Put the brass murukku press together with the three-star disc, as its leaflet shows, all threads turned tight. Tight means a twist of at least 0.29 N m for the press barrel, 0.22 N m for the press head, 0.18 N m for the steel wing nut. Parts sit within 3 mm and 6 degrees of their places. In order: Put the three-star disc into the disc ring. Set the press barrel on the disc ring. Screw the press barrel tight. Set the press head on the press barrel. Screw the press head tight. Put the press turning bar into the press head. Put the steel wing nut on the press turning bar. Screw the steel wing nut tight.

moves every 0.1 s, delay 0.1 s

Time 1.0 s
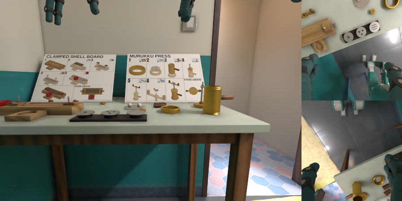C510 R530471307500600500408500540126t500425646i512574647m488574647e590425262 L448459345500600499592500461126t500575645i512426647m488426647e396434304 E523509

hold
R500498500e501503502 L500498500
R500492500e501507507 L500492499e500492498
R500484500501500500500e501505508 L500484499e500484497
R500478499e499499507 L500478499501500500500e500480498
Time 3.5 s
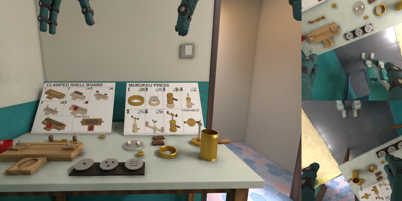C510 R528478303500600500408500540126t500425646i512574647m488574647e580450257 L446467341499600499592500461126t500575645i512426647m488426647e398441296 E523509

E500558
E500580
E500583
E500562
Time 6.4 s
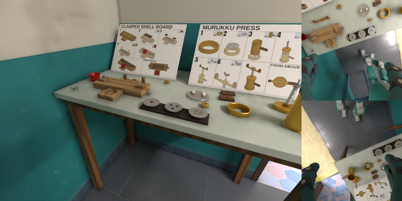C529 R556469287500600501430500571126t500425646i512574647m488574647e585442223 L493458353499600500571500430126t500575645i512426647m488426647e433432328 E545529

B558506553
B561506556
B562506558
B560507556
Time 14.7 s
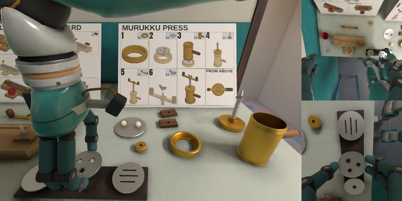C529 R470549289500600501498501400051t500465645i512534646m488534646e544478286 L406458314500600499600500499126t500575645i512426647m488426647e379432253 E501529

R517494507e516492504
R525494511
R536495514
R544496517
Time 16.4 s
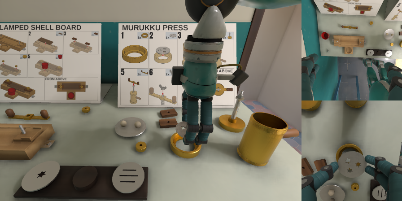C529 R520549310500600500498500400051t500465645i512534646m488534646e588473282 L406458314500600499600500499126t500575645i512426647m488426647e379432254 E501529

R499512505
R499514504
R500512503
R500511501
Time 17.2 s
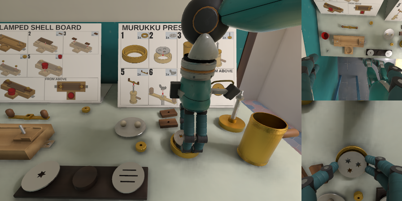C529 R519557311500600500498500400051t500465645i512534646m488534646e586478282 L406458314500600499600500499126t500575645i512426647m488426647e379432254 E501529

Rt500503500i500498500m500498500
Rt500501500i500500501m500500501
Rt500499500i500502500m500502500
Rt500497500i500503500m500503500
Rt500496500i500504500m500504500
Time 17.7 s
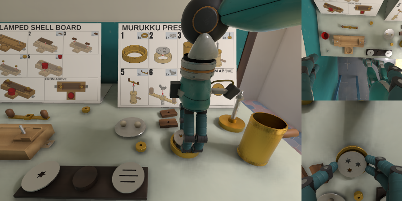C529 R519556311500600500498500400054t500464646i512535647m488535647e586478282 L406458314500600499600500499126t500575645i512426647m488426647e379432254 E501529

Rt500495500i500505500m500505500
Rt500497500i500505500m500505500
R500500500i500503500m500503500
Rm500501500
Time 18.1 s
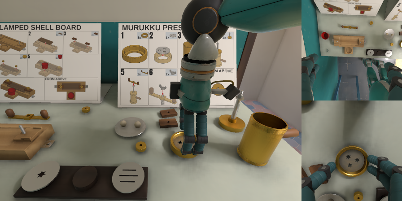C529 R519557311500600500498500400063t500459646i512539646m488540646e586478282 L406458314500600499600500499126t500575645i512426647m488426647e379432254 E501529

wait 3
R501493500500501500500t500496500i500504500m500504500
R502484500500503500500
R505474499500508500500
R508469498500513500500
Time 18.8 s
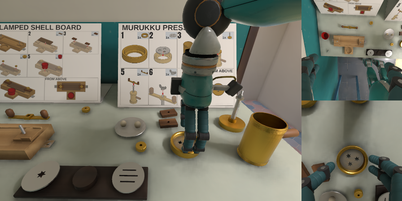C529 R520553311500600500496500400068t500457646i512542646m488542646e587476282 L406458314500600499600500499126t500575645i512426647m488426647e379432254 E501529

R509472498500515500500e511481497
R510477498499515500500
R508484498499512500500
R506488498500510500500
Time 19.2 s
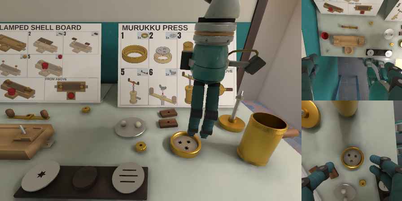C529 R524541310500600500475500403071t500456646i512544646m488544646e592468281 L406458314500600499600500499126t500575645i512426647m488426647e379432253 E501529

R510486497500514500500
R516481496500520500500
R526478494500527500500
R536478492499534500500
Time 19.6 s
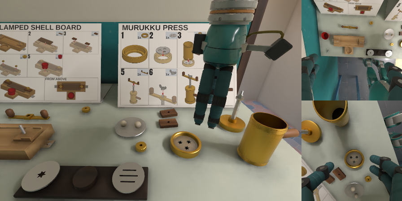C529 R528534309500600500453500411071t500456646i512544646m488544646e597465279 L406458314500600499600500499126t500575645i512426647m488426647e379432253 E501529

R544481490499538499500
R546486489500538499500
R541492490500533500500e530487472
R533498492499526500500
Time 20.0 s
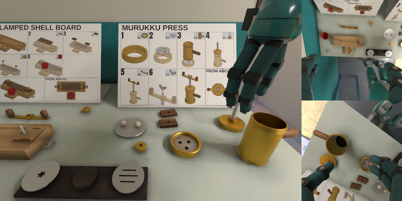C529 R546526305500600501414500449071t500456646i512544646m488544646e611459268 L406458314500600499600500499126t500575645i512426647m488426647e379432253 E501529

R519505496499515500500
R507511499500505500500
R501508500500501500500
R500503500
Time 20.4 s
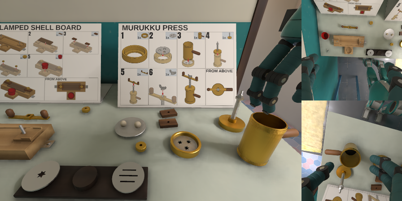C529 R556528303500600500404500472071t500456646i512544646m488544646e618457261 L406458314500600499600500499126t500575645i512426647m488426647e379432254 E501529

hold
hold
R500508502500505500500
R501516504500510500500
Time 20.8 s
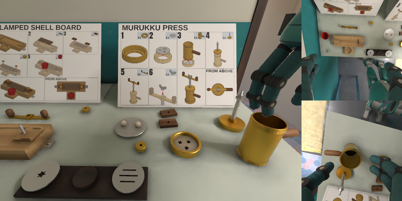C529 R556529303500600500404500473071t500456646i512544646m488544646e618458261 L406458314500600499600500499126t500575645i512426647m488426647e379432254 E501529

R501521504500510500500
R501522503500507500500
R500521501
R500517500
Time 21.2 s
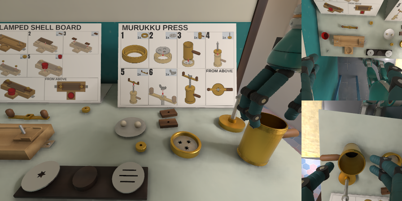C529 R556538305500600500401500486071t500456646i512544646m488544646e617462263 L406458314500600499600500499126t500575645i512426647m488426647e379432254 E501529

R500509500
R500503500
hold
Rt500504500i500496500m500496500
Rt500512500i500488500m500488500
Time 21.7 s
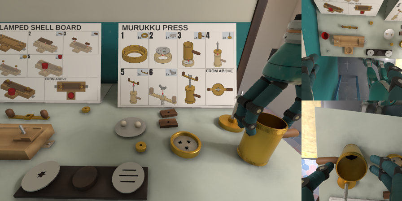C529 R556542304500600500401500486071t500456646i512544646m488544646e617465263 L406458314500600499600500499126t500575645i512426647m488426647e379432254 E501529

Ri500488500m500488500
Rt500507500i500493500m500493500
Rt500507498i500496499m500496499
Rt500520494i500487497m500487497
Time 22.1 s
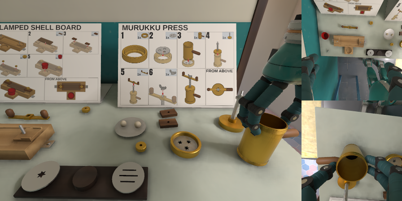C529 R556542304500600500401500486052t500465645i512534646m488534646e617465263 L406458314500600499600500499126t500575645i512426647m488426647e379432254 E501529

Rt500532489i500477494m500477494
Rt500533488i500476493m500475493
Rt500535487i500473492m500472492
hold
Ri500473492
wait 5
R500498500
hold
hold
hold
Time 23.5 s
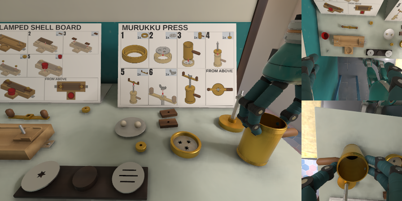C529 R556542304500600500401500486049t500467645i512533646m488534646e617465263 L406458314500600499600500499126t500575645i512426647m488426647e379432253 E501529

R500489500
R500478500
R500464500
R499452500e501475497
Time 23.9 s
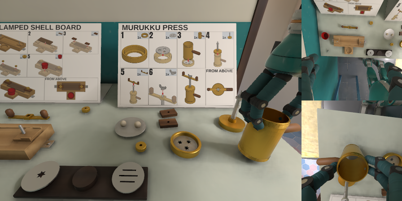C529 R556537305500600500401500486049t500467645i512533646m488534646e617463263 L406458314500600499600500499126t500575645i512426647m488426647e379432253 E501529

R497444500500497499500e499472498
R495445500500491499500e497476499
R490458502500483500500e493484504
R487473503500477500500e490490508
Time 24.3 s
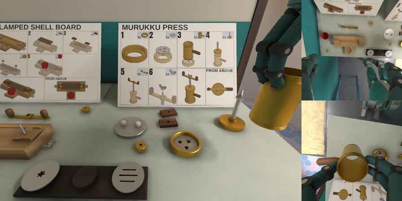C529 R555515305500600500402500479049t500467645i512533646m488534646e617452261 L406458314500600499600500499126t500575645i512426647m488426647e379432254 E501529

R488488502499479499500
R491495502500484500500
R489499502500481500500
R485501502500474500500
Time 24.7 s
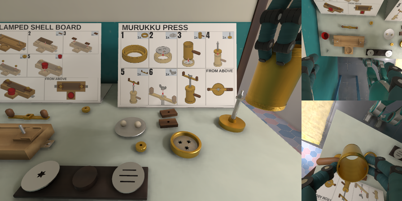C529 R550507306500600500413500451049t500467645i512533646m488534646e614450264 L406458314500600499600500499126t500575645i512426647m488426647e379432253 E501529

R482503503500467500500
R480506504501462500500e486505513
R479508504501460500500e485505513
R479510504500459500500e484508513
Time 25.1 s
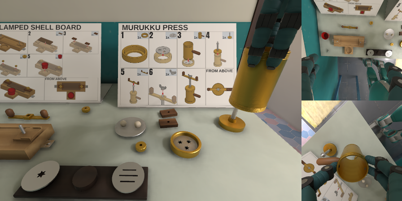C529 R543509307500600500445500416049t500467645i512533646m488534646e608452270 L406458314500600499600500499126t500575645i512426647m488426647e379432254 E501529

R480511504500459500500e484509513
R480512503500459500500e484509512
R480512503501459500500e484509511
R480511504501459500500t500533488e484508510
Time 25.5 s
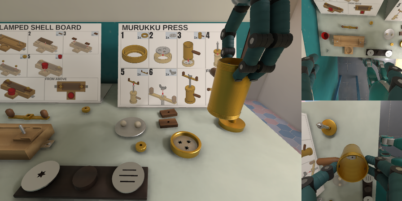C529 R534515308500600499505499400049t500467645i512533646m488534646e601456276 L406458314500600499600500499126t500575645i512426647m488426647e379432254 E501529

R480512503500459500500e483509510
R480512503500459501500e483509510
R480513504500460501500e484509509
R483516503501464500500e485510508
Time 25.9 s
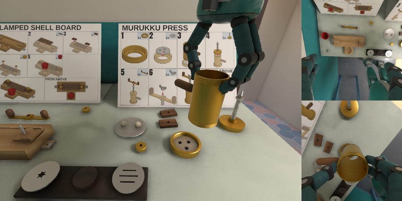C529 R525521310500600500563500422049t500467645i512533646m488534646e594460280 L406458314500600499600500499126t500575645i512426647m488426647e379432253 E501529

R489516502501477500500e490509504
R495514501500491500500e496508501
R499508500500497501500e499505500
R500503499e501502500
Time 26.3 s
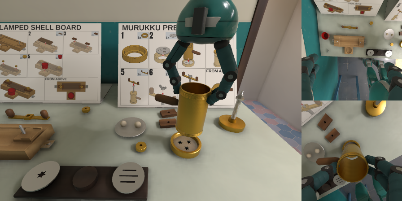C529 R519528311501600500587499450049t500467645i512533646m488534646e589465282 L406458314500600499600500499126t500575645i512426647m488426647e379432253 E501529

Re501499500
hold
R500499500
R500506501
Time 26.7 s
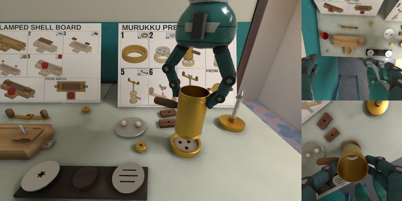C529 R519529311500600500587500451049t500467645i512533646m488534646e589465282 L406458314500600499600500499126t500575645i512426647m488426647e379432254 E501529

R500513502
R500514501
R500511500
R499509500
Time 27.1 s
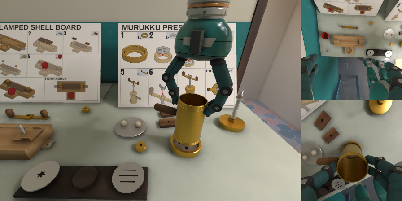C529 R519534311500600500587500450049t500467645i512533646m488534646e589468282 L406458314500600499600500499126t500575645i512426647m488426647e379432253 E501529

R499509500
R500508500
R500505500
R499502500
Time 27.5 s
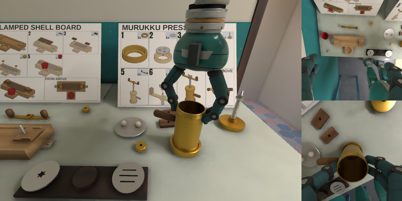C529 R519538311500600500587500451049t500467645i512533646m488533646e588470282 L406458314500600499600500499126t500575645i512426647m488426647e379432253 E501529

R500501500
hold
hold
R500501500500523500500
R500501501500546500500
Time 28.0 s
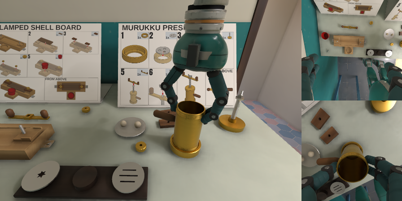C529 R519538311500600500587500450049t500467645i512533646m488534646e588471283 L406458314500600499600500499126t500575645i512426647m488426647e379432254 E501529

R500501501500555500500e501502499
R500501501501556500500
R500501501501555500500
R501501500500555501500
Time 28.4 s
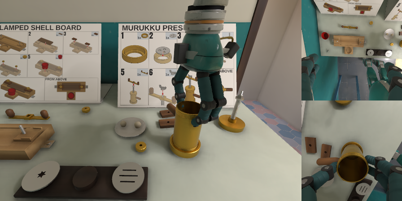C529 R519539312500600500529500404049t500467645i512533646m488534646e588472282 L406458314500600499600500499126t500575645i512426647m488426647e379432254 E501529

R501501500500555501500e502503500
R501501500500555500500
R500501501500555500500
R501501501500555500500
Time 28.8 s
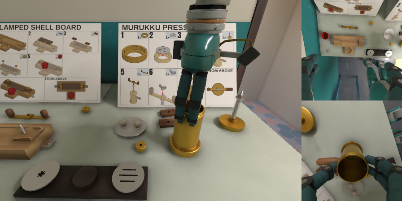C529 R519538311500600500449499414049t500467645i512533646m488534646e589473282 L406458314500600499600500499126t500575645i512426647m488426647e379432254 E501529

R501501500500555499500
R501501500500555499500e499502499
R501501499500555500500 L500500500
R501501499500554500500
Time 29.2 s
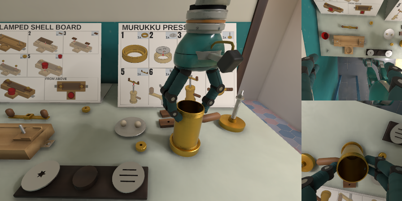C529 R519539311500600500402500481049t500467645i512533646m488534646e589475282 L406458314500600499600500499126t500575645i512426647m488426647e379432254 E501529

R500501499499555500500
R500501499499555500500e499504500
R500501499500554499500
R500501499500554499500
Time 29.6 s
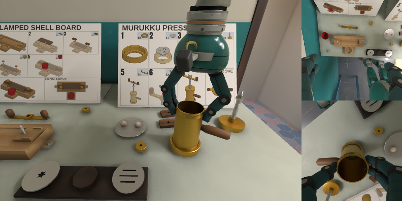C529 R519539311499600500420499560049t500467645i512533646m488534646e589477281 L406458314500600499600500499126t500575645i512426647m488426647e379432253 E501529

R500501499500555500500
R500502499499555500500e500505500
R500502499499555500500
R500501499500555500500
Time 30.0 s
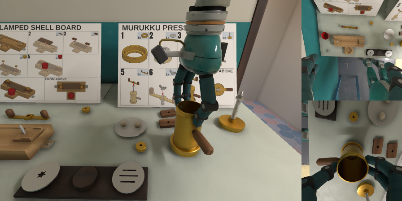C529 R519539311500600500490500599049t500467645i512533646m488534646e588479281 L406458314500600499600500499126t500575645i512426647m488426647e379432253 E501529

R500501499500555500500
R500502500499555501500
R500502500499555501500e498506499
R500503500499556500500t500526493i500479495m500478495
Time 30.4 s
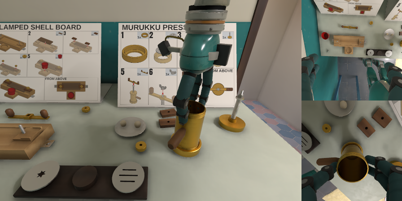C529 R519539311500600501567500575049t500467645i512533646m488534646e588482281 L406458314500600499600500499126t500575645i512426647m488426647e379432254 E501529

R499503500499555500500t500509498i500493499m500492499
R499502499500551500500t500499500i500501500m500501500
R499501499500531500500t500498500i500502500m500502500
R499499499500507501500t500497500i500503500m500503500
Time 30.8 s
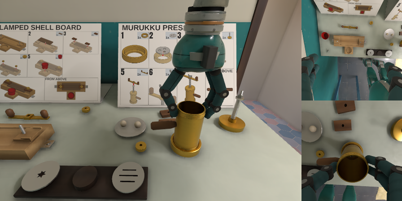C529 R519539312500600500600499502052t500465645i512534646m488535646e587485280 L406458314500600499600500499126t500575645i512426647m488426647e379432254 E501529

R499497499500477501500t500496500i500504500m500504500
R500495499500453500500t500494500i500506500m500506500e501488502
R500494500500443500500m500504500e501486503
R500495500500441500500i500503501e501489502
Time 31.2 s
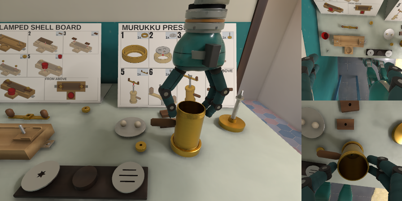C529 R519538311500600500596500529060t500461645i512538646m488539646e588484280 L406458314500600499600500499126t500575645i512426647m488426647e379432253 E501529

R500499499500440500500e501492501
R501499500500441500500
R501500500500441500500t500500501i500499500
R501500500500442500500
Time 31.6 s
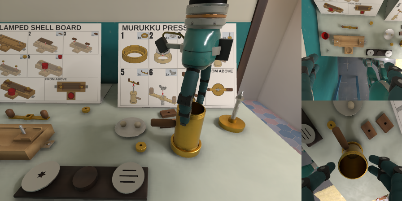C529 R519537311500600500537500593066t500458645i512542647m488541646e588480281 L406458314500600499600500499126t500575645i512426647m488426647e379432253 E501529

R501500500500441500500
R500500500500441500500
R500500500500441500500e500492502
R501500500500441500500
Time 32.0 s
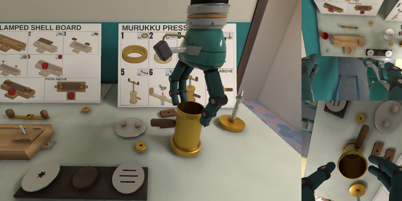C529 R519537311500600500451500587066t500458646i512541647m488541646e589478281 L406458314500600499600500499126t500575645i512426647m488426647e379432253 E501529

R500500501500441500500
R500500501500441500500
R500500500500441500500
R500500500500441500500e499493501
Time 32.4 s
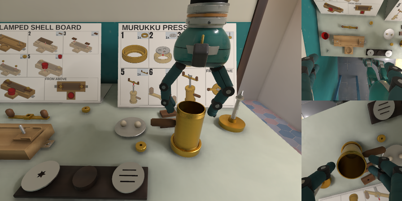C529 R519537311500600500401500516065t500458646i512541647m488541646e589475282 L406458314500600499600500499126t500575645i512426647m488426647e379432253 E501529

R500500501500441500500
R500500501500441500500
R500501500500441500500
R499500500500441500500
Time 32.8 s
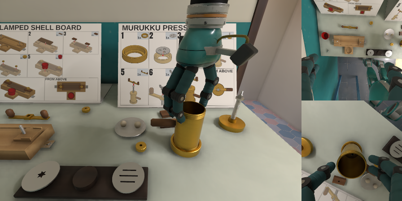C529 R520537312500600500426500433065t500458646i512541647m488541646e589473282 L406458314500600499600500499126t500575645i512426647m488426647e379432253 E501529

R499500500500441500500e499494501
R499500500500441500500t500504500i500496500m500496501
R500500500500441500500t500507500i500494500m500494501
R500501500500441500500t500509499i500493500m500493500
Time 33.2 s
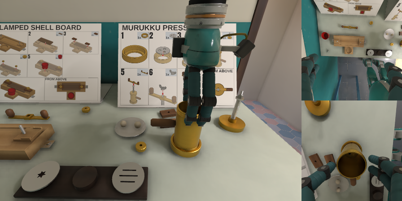C529 R519537312500600500506500400064t500459646i512540647m488540646e588472282 L406458314500600499600500499126t500575645i512426647m488426647e379432253 E501529

R500502500500442501500t500503500i500497500m500497500
R499504500500446501500t500501500i500495500m500495500e500498500
R500506499500466500500t500508498i500494499m500494499
R500505500t500522494i500483497m500484497
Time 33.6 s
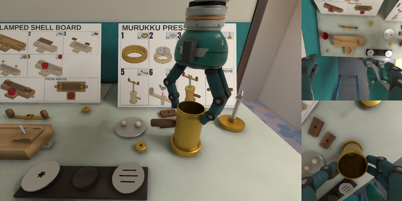C529 R519538312500600500580500441054t500464646i512536647m488535647e588471282 L406458314500600499600500499126t500575645i512426647m488426647e379432253 E501529

R500503500500498500500t500533488i500475493m500476493
hold
R500502500t500529490i500476494m500477494
Rt500527492i500478495m500479495
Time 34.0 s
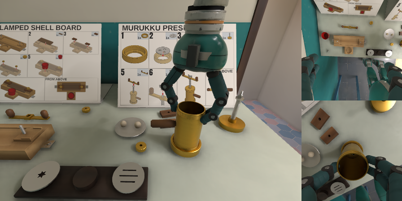C529 R519539312500600500587500450049t500467645i512534646m488533646e588471282 L406458314500600499600500499126t500575645i512426647m488426647e379432253 E501529

R500502500500505500500t500525493i500479496m500480496
R500503500500525500500t500524493i500480496m500481496
R501504500500547500500t500523494m500482496
R501505500500558500500i500481496
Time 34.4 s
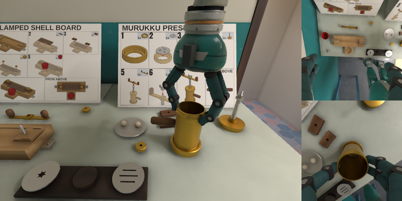C529 R519539312500600500571500430049t500467645i512534646m488533646e588472282 L406458314500600499600500499126t500575645i512426647m488426647e379432254 E501529

R501505500500561500500
R501504499500560500500t500523494e501504500
R501504499500560500500e501503500
R501505499500560500500e501505499
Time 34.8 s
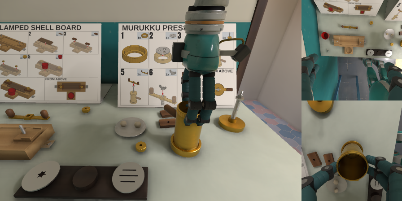C529 R519539312500600500490500401049t500467645i512534646m488532646e588473282 L406458314500600499600500499126t500575645i512426647m488426647e379432254 E501529

R501505498499560500500
R501505498499561500500
R501505498499560500500
R500505497499561500500t500523494i500482497m500483497
